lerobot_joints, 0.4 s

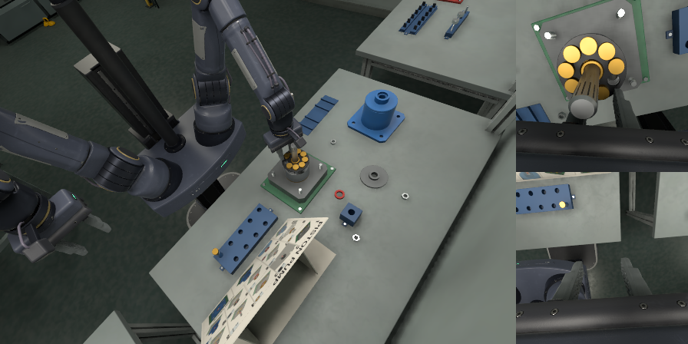R joints 2 -12 2 97 -20 94 -1, 302 -320 1202, 0 0 -100, 0 -100 0, 50. L joints -30 23 -28 119 -14 42 -6, 380 195 949, 0 0 -100, -34 -94 0, 30. Torso joints 539. Base. Camera 733 -143 1649, -46 28 -84, 74 65 -19
{"right_j1.pos": 1.6, "right_j2.pos": -12.1, "right_j3.pos": 2.0, "right_j4.pos": 97.4, "right_j5.pos": -19.6, "right_j6.pos": 94.5, "right_j7.pos": -1.3, "right_grip.pos": 46, "left_j1.pos": -29.7, "left_j2.pos": 23.1, "left_j3.pos": -28.2, "left_j4.pos": 119.4, "left_j5.pos": -14.1, "left_j6.pos": 41.9, "left_j7.pos": -6.0, "left_grip.pos": 27, "t1.pos": 539.1, "forward.pos": 0.0, "left.pos": 0.0, "turn_left.pos": 0.0}

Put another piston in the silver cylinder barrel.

{"right_j1.pos": 1.6, "right_j2.pos": -12.1, "right_j3.pos": 2.0, "right_j4.pos": 97.4, "right_j5.pos": -19.6, "right_j6.pos": 94.4, "right_j7.pos": -1.3, "right_grip.pos": 46, "left_j1.pos": -37.8, "left_j2.pos": 20.2, "left_j3.pos": -27.1, "left_j4.pos": 121.6, "left_j5.pos": -14.9, "left_j6.pos": 45.4, "left_j7.pos": 2.8, "left_grip.pos": 30, "t1.pos": 539.1, "forward.pos": 0.0, "left.pos": -0.1, "turn_left.pos": 0.0}
